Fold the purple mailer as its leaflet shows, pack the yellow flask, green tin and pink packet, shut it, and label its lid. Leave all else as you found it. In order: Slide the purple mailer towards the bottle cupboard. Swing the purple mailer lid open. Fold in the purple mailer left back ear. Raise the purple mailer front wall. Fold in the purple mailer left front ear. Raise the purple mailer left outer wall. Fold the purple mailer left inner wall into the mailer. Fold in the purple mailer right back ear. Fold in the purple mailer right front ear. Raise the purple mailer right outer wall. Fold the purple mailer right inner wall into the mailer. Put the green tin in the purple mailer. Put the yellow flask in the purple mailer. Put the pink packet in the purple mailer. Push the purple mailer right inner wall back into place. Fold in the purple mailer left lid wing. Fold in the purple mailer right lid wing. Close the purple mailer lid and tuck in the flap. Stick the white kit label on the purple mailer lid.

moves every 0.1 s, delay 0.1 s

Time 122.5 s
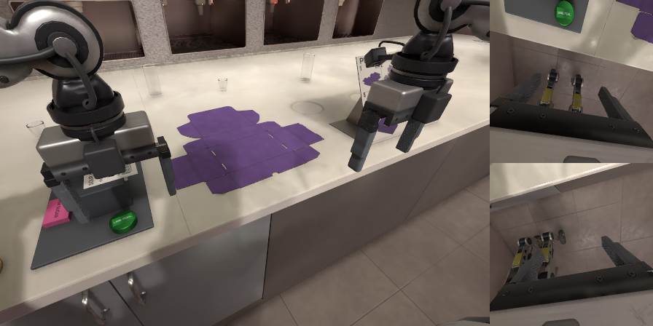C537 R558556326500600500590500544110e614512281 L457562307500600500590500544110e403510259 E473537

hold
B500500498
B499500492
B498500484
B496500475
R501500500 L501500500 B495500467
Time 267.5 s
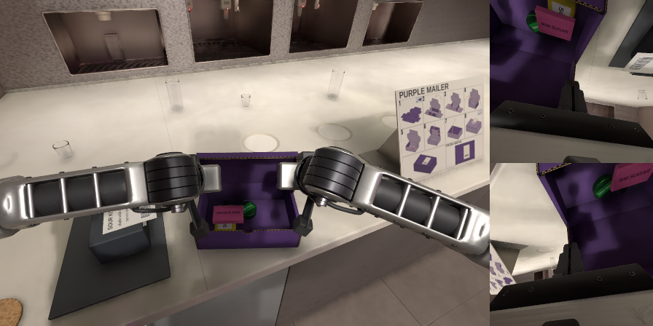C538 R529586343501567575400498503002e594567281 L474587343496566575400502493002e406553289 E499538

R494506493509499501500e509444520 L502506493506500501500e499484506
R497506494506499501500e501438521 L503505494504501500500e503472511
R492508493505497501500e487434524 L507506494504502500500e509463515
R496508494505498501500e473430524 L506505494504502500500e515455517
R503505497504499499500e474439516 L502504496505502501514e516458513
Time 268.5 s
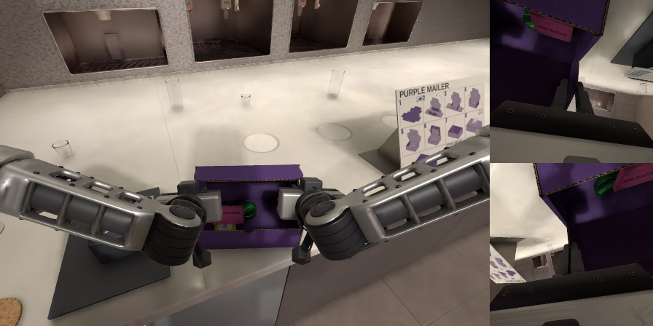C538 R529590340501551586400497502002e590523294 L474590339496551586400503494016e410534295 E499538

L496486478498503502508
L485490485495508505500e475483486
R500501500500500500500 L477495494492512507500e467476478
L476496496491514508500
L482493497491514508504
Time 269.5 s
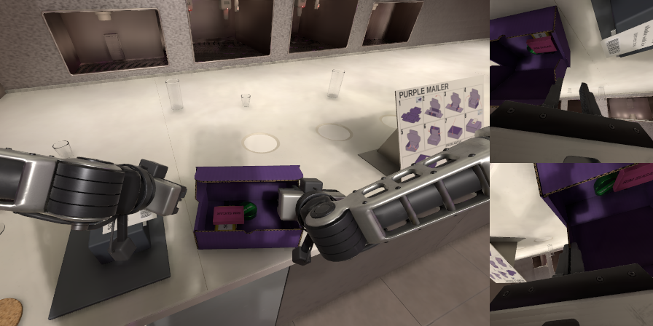C538 R530590340501551586400497502002e590523294 L464580331513571569408484535039e391517279 E499538

L503486503492514508505e503476494
L503486503492515508500e503479494
L503486503492515508505e505482496
L503486503492515508500e506484498
L503486503492515508505e507486499
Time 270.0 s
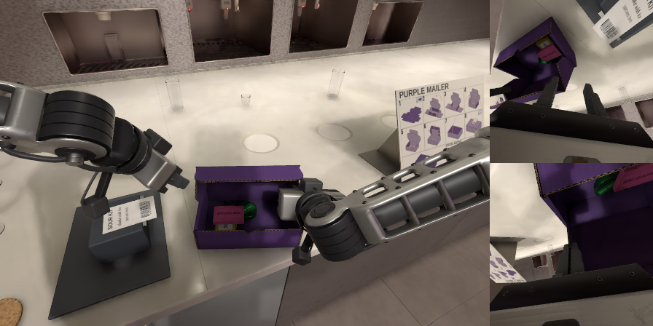C538 R530590340501551586400497502002e590523294 L466573333519582553424478561048e392505276 E499538

L502486503492515508500e508489501
L503486503492515508506e508491503
L503487503492515508500
L505488502492515508505
L509491503492514508500
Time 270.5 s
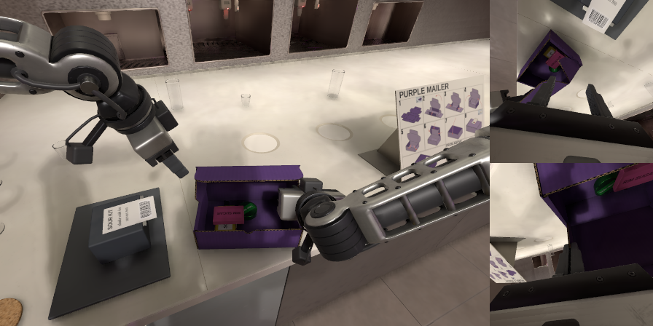C538 R530590340501551586400497502002e590523294 L467565334518592536447479582065e397500277 E499538

L514493504492514508505
L518496504492515508500
L520498505492515508506
L521499505493514508500
L521499505493514508508
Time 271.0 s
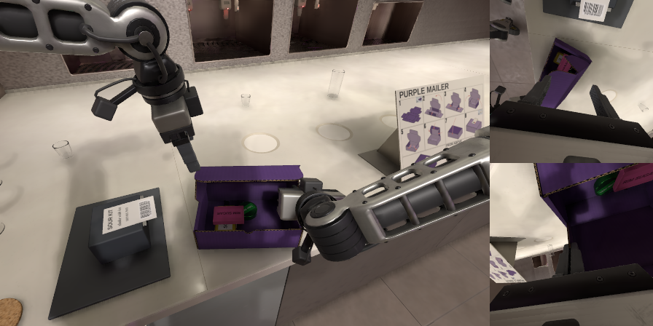C538 R530590339501551586400498502002e590523294 L477562337510598516476487596075e413498287 E499538

L522499505492515508500
L525504507493513507500
L531515509495510505500
L529519509497506503500
L516511505
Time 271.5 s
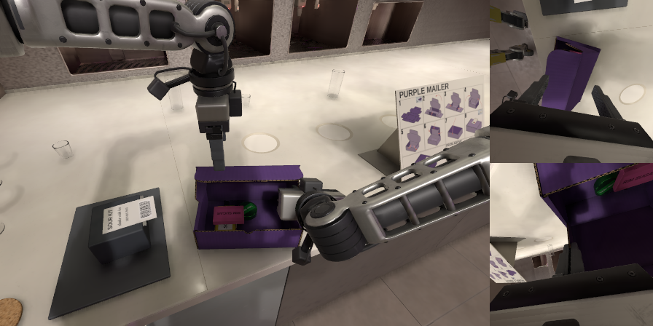C538 R530590340501551586400498502002e590523294 L490566340501600504497496600083e429501295 E499538

hold
hold
L499500501500500500500
hold
hold
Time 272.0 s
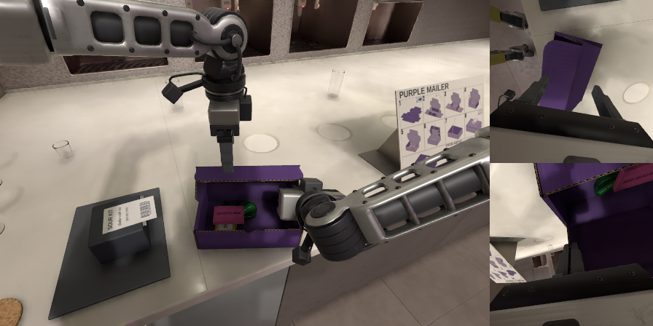C538 R530590340501551586400497502002e590523294 L492567341500600503498497600083e434504297 E499538

L500504498500500500497e501497499
L500508497500500500494
L499510497
R500501500500500500514 L499510497
R499501500500501500500 L499506498
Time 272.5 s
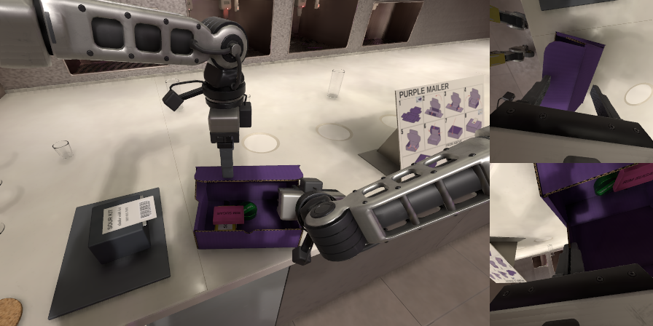C538 R530590340501551586400497502004e590523294 L492570340500600503498497600077e434503297 E499538

R499499498499501501514 L500502499500501500500
R506491486496500502500
R518485476494499503500e530485480 L500501499
R534488481492498504500e550489463 L500506496
R543495494490498505518e560503449 L500512492500500500497
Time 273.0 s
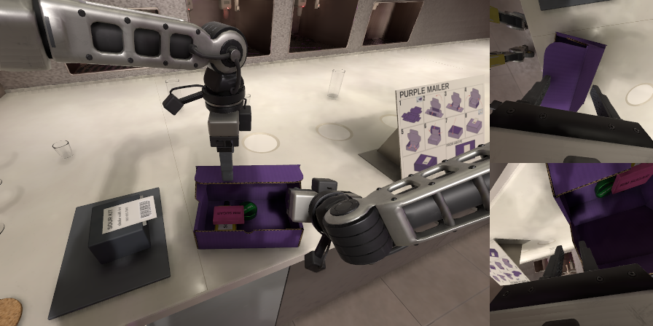C538 R534586333498557582400494502030e596520290 L492572339500600503499497600077e433504297 E499538

R534499508488497507500e547509453 L500516491
R517500518486496509515e527504469 L500516491
R506503526485496508500 L500516492
R502507531485496507510 L500516492
R499512535484495506500 L500517492
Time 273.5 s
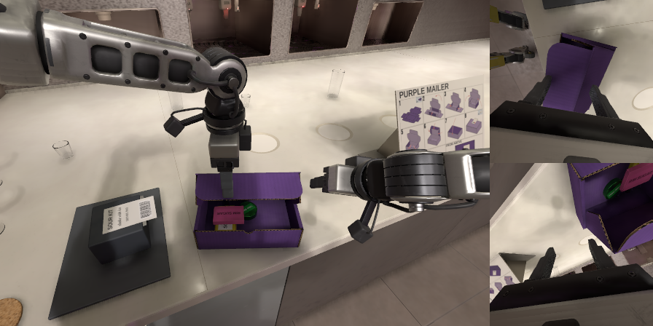C538 R547587340485574566402481499073e615521272 L492580334500600503499497600074e432506297 E499538

R497515538484496505510e480498523 L500517492500500500497
R496517540484496504500e475506528 L500517493
R494518539483496504507 L500515495501500501500
R485518536484496503500 L500510497
R475520531486496502500 L500506499500500500500
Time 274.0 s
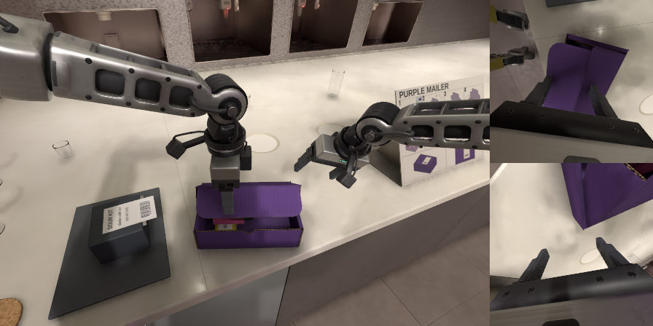C538 R545595361474588540404472499090e603522285 L492587331500600504499496600072e431508298 E499538

R464520520489496499500
R456518510492498497500
R453516504494499497500
R453516503495499497500
R453516504496499496500
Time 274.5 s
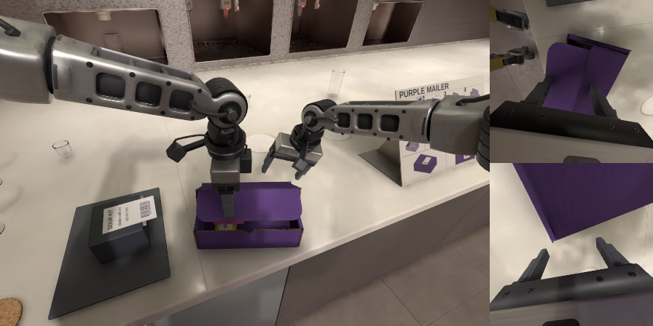C538 R523605369474594522404474499090e579531300 L492588330500600504499496600071e431508298 E499538

R455516503496498496500
R467513498496499497500
R480510494496499497500
R487508493497499497500
R487508493497499498500
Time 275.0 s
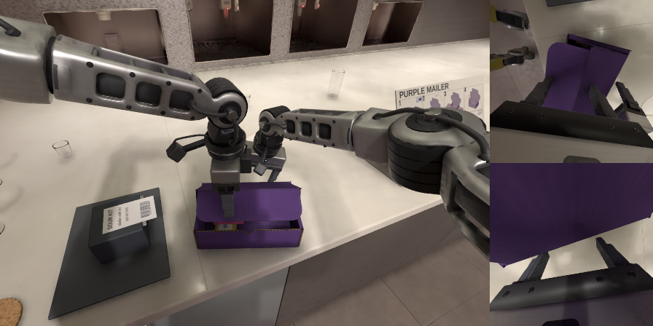C538 R505612369480597514402480499090e556538303 L492588330500600504499496600071e431508298 E499538

R492505496
hold
L500500501
hold
L500501501502500500497
L500504501508500500500
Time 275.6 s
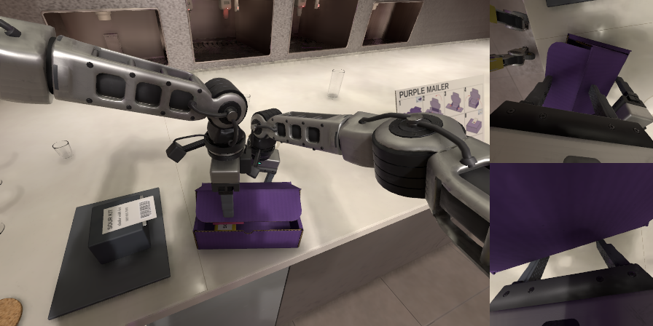C538 R503613367481597512402481498090e552539303 L492588330500600504499496600071e431509298 E499538

L500507501515500500493
L500509500518500501500
L500509500518500501489
L500508502518500500500
R500501500500501500500 L500507502518500500496
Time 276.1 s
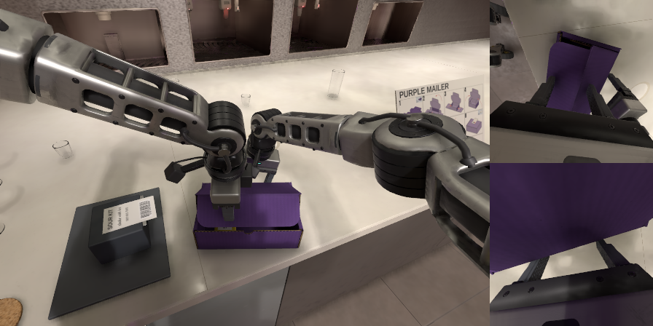C538 R503613367481597512402481498090e552539303 L492592330499596528499472596061e432504297 E499538

L500507503518500501500
L500507503518500501496
L500507504519500500500
L500508503519500500500
L500509502517500501500
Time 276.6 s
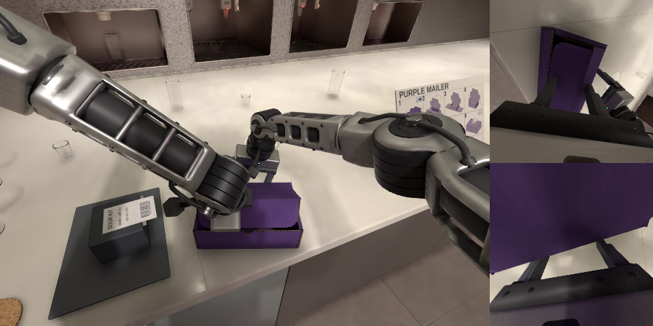C538 R503613367481597512402481498090e552539303 L492595331500582558500442582053e438502297 E499538

L500510501514500501500
L500511500508499500500
L500512499502499500500
L499509498493500500500
L499506497486500500503e484501500
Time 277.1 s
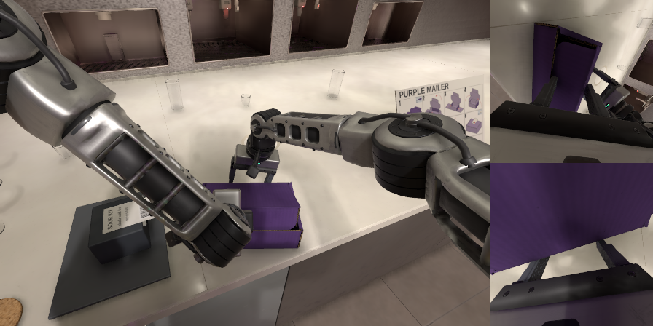C538 R503613367481598512402481498090e552539303 L492600330500569572499428569054e444509300 E499538

L499505496482499500500e479504500
R502497500 L499506495482500500500e478510501
R511480503504501503500 L500504497488500500500
R523463503508502505500
R535461496508503504500
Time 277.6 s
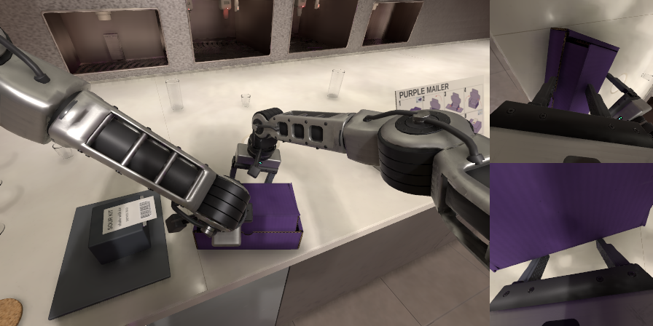C538 R505610367480597514402480499090e556537303 L492602328500585553499447585057e436511299 E499538

R540468487506502503500 L500503499498500500500
R541473481505501502500e554469482 L499505497492500500503
R543476478505501501500e551472477 L499507495485500500500
R543477477505501501500e550481473 L500506495482500500500
R543478478504500500500e546487471 L500506496481500500500
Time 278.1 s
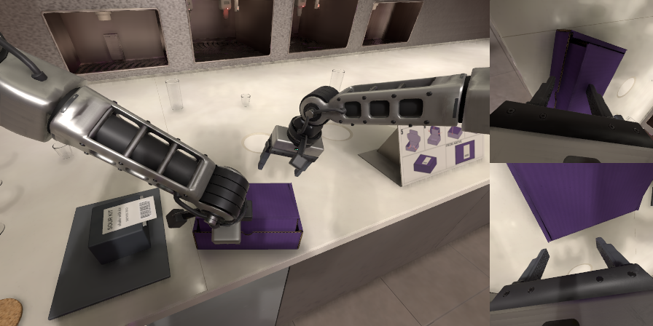C538 R525593360476593527403475499090e586519296 L492603327500590543500457590060e434511299 E499538

R541480478504496498500e540488470 L500507497481500500500
R536483478504491496491 L500507498482500499500
R525489482502487494500 L500509498485500499500
R515496488501484493494 L500510499488500500500
R507499491501482493500 L500508500493500500500
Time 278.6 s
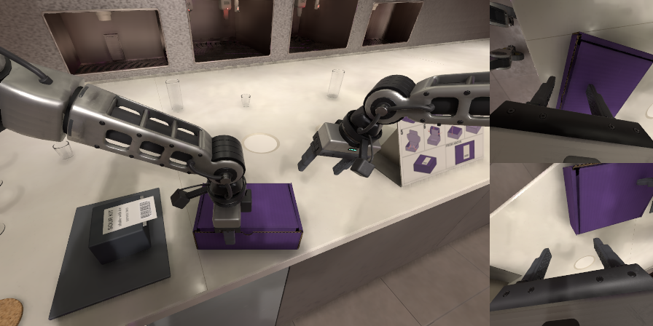C538 R544583348476592532403480487081e605514281 L492607326500599513499487599060e432517301 E499538

R505500491501482492495 L500502500
R505500491501482492500 L500491500
R504500491501482493494 L499482500500500500460
R504500491501482493500 L496479500500497499460
R505500491501483492495 L491480500499493499460
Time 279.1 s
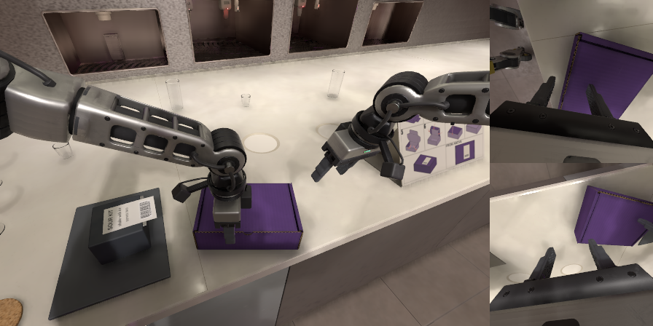C538 R547583343479594526411493455064e608515279 L492605325500600507499493600056e431517300 E499538

R505501492501483492500 L483481500497488497476
R505501492501483493495 L477483499496484496500
R504500491501483493500e501496497 L474483500496482495500
R504499491501483493494e500495498 L474483500495482495500
R505500491501483492500 L474483500495482495500
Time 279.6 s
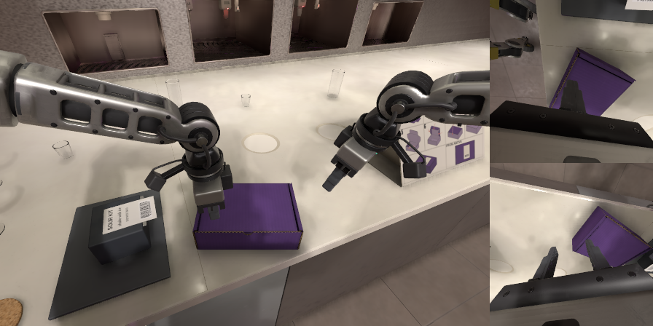C538 R550583339485596523430506429054e609514277 L483595325505600503476499597000e419512296 E499538

R505500492501483493495 L475483500496483496500
R505500492501482493500 L475483500496483496500
R505500492501482493494 L475483500496482495500
R505500492501483492500 L475484500495482495500e477495482
R505500492501483492495 L475483500495482495500
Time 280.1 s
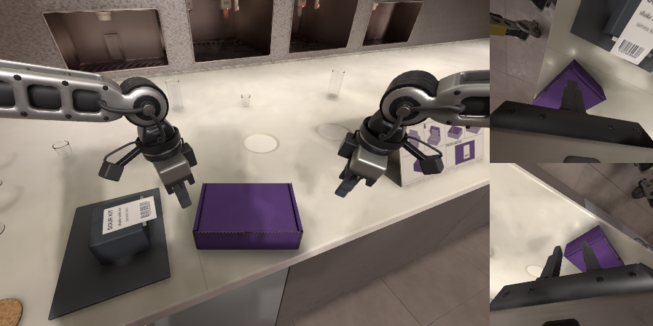C538 R552583334491597521458515410037e610513276 L469585325514599498446510584000e404511288 E499538

R505500492501483493500 L475483500496482496500
R505500491501483493494 L474483500496482496500
R505500492501483493500e501495497 L475483500495483495500
R504500493501484493500 L475483501495483495500
R502500496500490495500 L475483501496482496500
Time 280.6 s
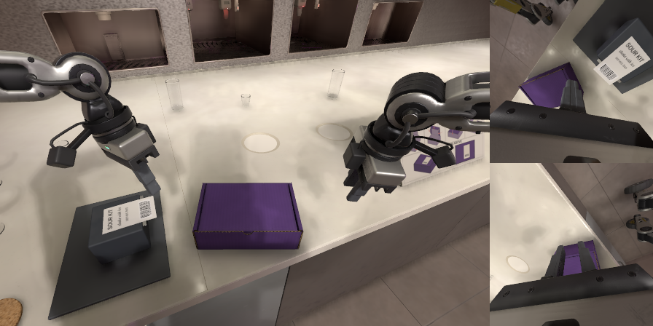C538 R555583330498598521491520403026e611512274 L455576326524597496423522560000e392509277 E499538

R501500498 L475484501496482496500
L475483501496482496500
L475483501496482495500
L475483501496483495500
L475483501495483495500
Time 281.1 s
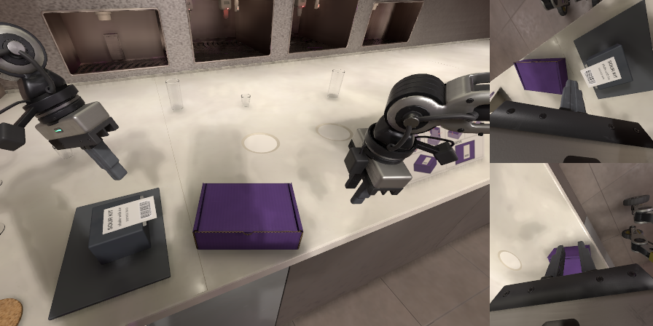C538 R556583328500598521501521402026e610511274 L442567326534594499410533529000e383511267 E499538

L474483501495482496500
L476484501496483496500
L485490501498490498500
L495497500499497499500
hold
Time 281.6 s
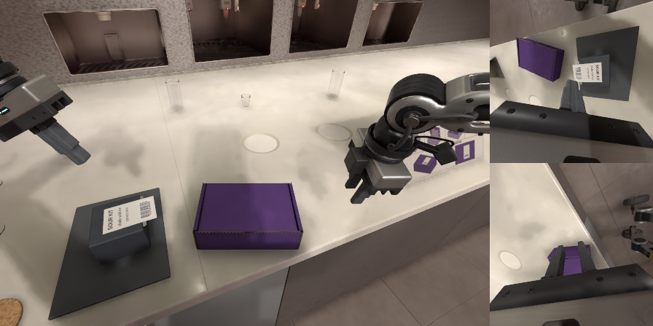C538 R556583329500598521501521402026e611511274 L430559327541591503409541501000e379512259 E499538

hold
R478499504503493502504
R456499509506487504507
R446499511507485505500 L500500501
R446498511507485505504e475497522
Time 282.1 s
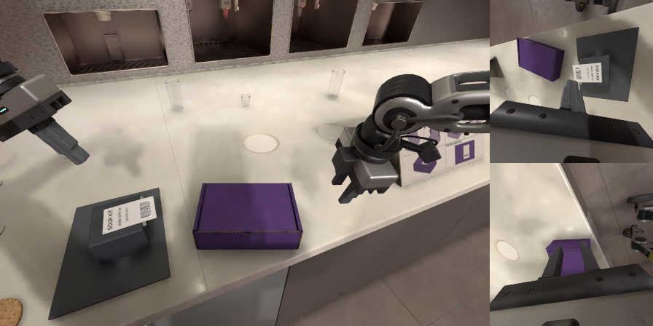C538 R547583330495597525509525404033e607511278 L430559327541591503409541500000e378513259 E499538

R447498510507485505500e474497521
R447498510507485506503e473500520
R448498510507485506500
R450498509507484505503
R455499508507484505500 L500500500
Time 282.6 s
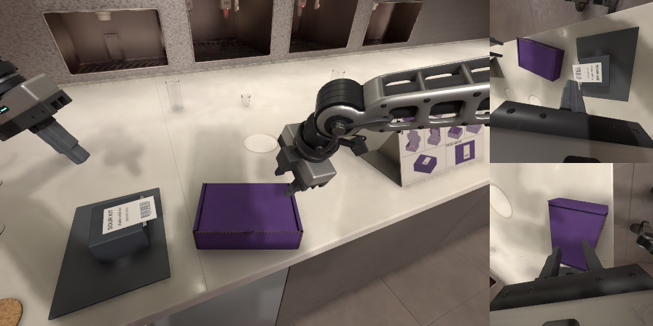C538 R518582336479592533532538413040e593510289 L430559327541591503409541501000e379512259 E499538

R459500508507484506500
R463501507507484506500
R466501506507485505500
R469501505507485505500e487507507
R471501504508484506500
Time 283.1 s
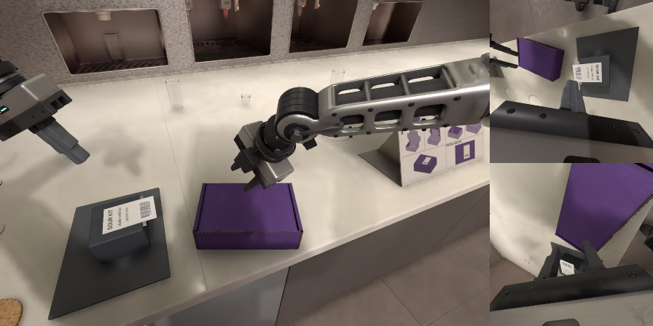C538 R496582340461585535551552431043e583516296 L430559327541591503409541501000e378512259 E499538

R473503504508484506500
R475503504507484505500
R476503503507485505500
R477503502507485505500
R478503502507484506500
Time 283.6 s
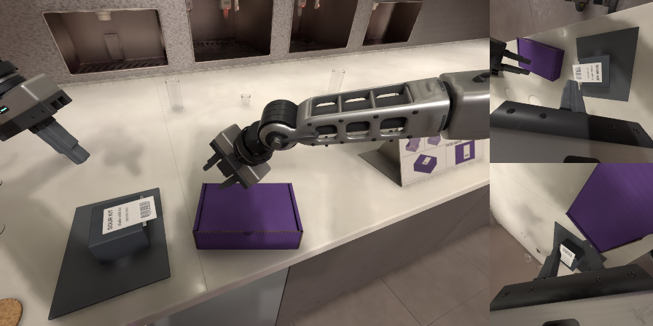C538 R482583342443576532562565456043e578522299 L430559327541591503409541501000e379512259 E499538

R479503502507484506500
R480503502507484505500
R480503502507484505500
R479504502507484505500
R480504502508485505500
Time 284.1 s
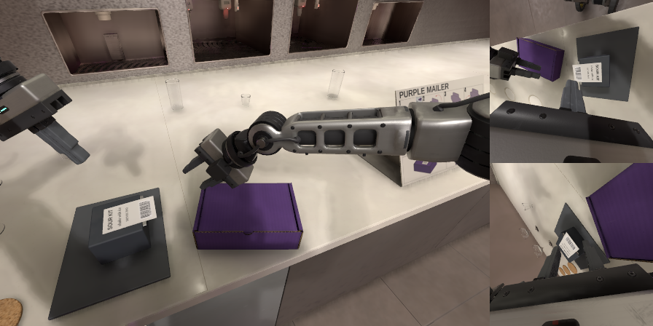C538 R470585344428566521564575484043e573533301 L430559327541591503409541501000e378512259 E499538

R479503501508484505500
R479504501507484505500
R477507500507484505500
R475511498507485505500
R471522493506489504500
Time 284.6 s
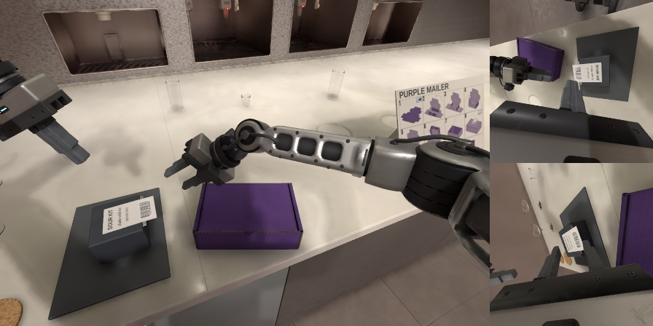C538 R459587344418557507557581512043e564549301 L430559327541591503409541501000e378512259 E499538

R471530490503494502500
R481521493
R493507498501500500500
hold
hold
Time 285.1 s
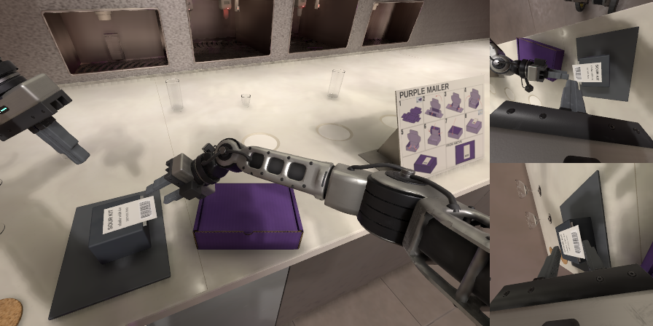C538 R448597341416554500552582523043e552558299 L430559327541591503409541501000e379512259 E499538

R493506497
R486512494500501500500
R482515492
R484513494
R491508496
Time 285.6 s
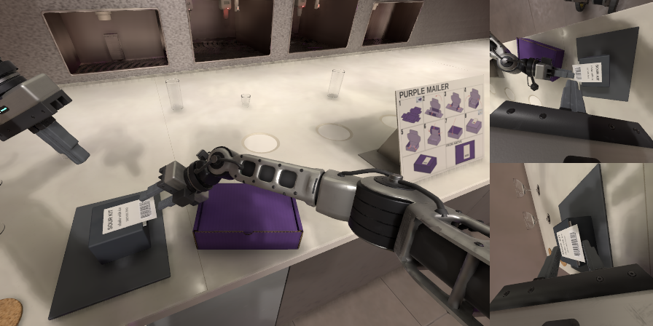C538 R443601339416554501553582523043e547560298 L430559327541591503409541501000e379512259 E499538

R497503499
R500500500
R500500500500500500460
R500500500500500500460
R500500500500500500460
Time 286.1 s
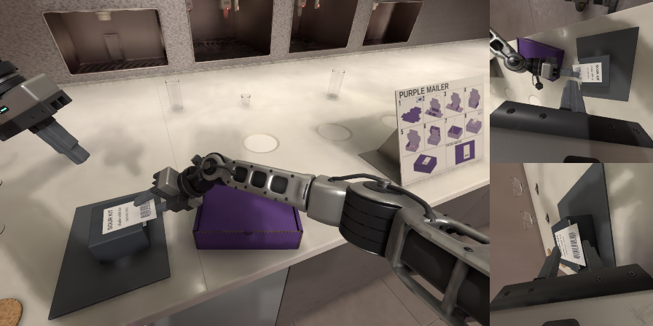C538 R440603338416554501553582522041e545561297 L430559327541591503409541501000e378512259 E499538

hold
R501502500
R500497500
R498490499
R496485498
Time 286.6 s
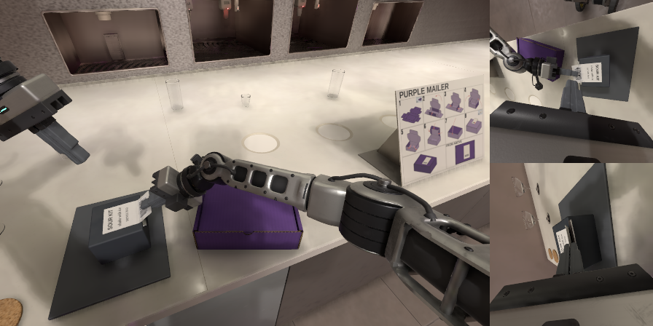C538 R440602338415553501552582522000e545560297 L430559327541591503409541501000e379512259 E499538

R495485498
R495485498
R496484498
R496484498
R496483499
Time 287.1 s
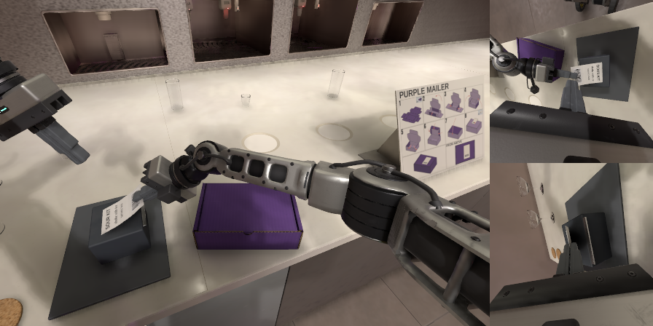C538 R438594337416554501553582522000e545555299 L430559327541591503409541501000e379512259 E499538

R496478499e501483505
R496473498 Le501496499
R497471498
R497471498
R497472499
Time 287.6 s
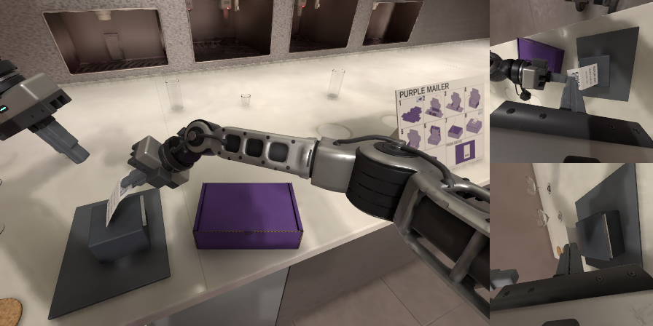C538 R436581337416554501553582522000e545547301 L430558327541591503409541501000e379511259 E499538

R497473499
R498483499
R499494499
hold
hold
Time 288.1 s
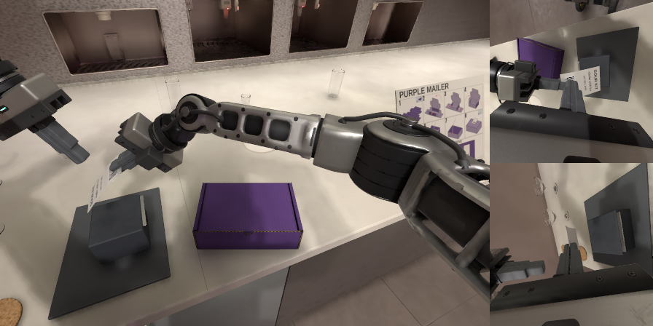C538 R435571336416554501553582522000e545540303 L430558327541591503409541501000e379511259 E499538

R508500501498507497500
R516500502496513494500
R521499503496516492500
R521499502495516492500
R520499502495516492500
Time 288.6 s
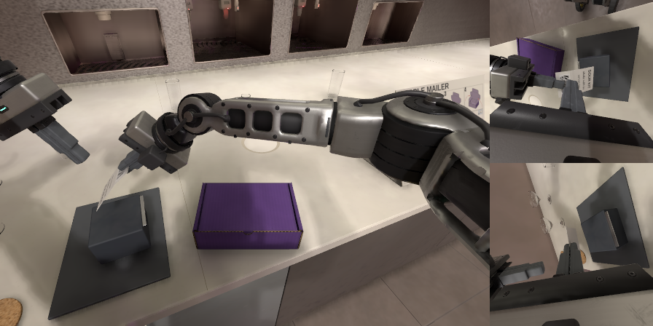C538 R440571337421560512561578510000e550531303 L430558327541591503409541501000e379511259 E499538

R520500502495516492500
R521500502495516492500
R522500501495516493500e501467493
R522499501495516493500
R521499501495517492500
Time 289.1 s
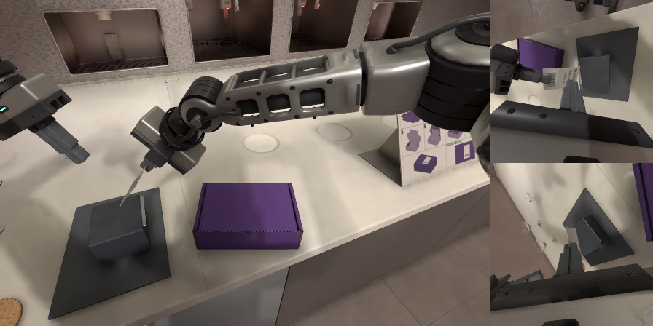C538 R452571337436572527571569484000e553513301 L430558327541591502409541501000e379511259 E499538

R521499501495517492500
R521500501495516492500
R522500500495516492500
R522500500496516493500
R522500500497517494500
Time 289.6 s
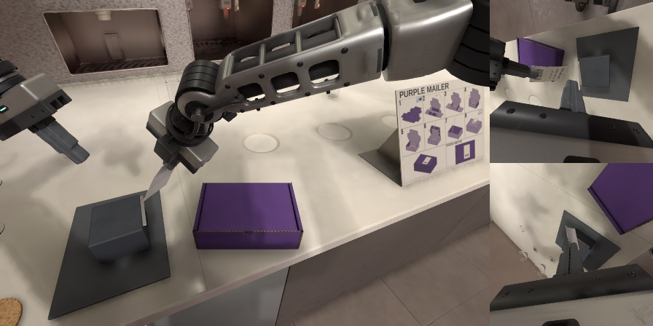C538 R463570338457582537570556456000e552502297 L430558327541591503409541501000e379511259 E499538

R522501501498517494500
R523503501500517495500
R523504501502518496500
R523505501504518497500
R522505502505517498500e491486491 L502502501
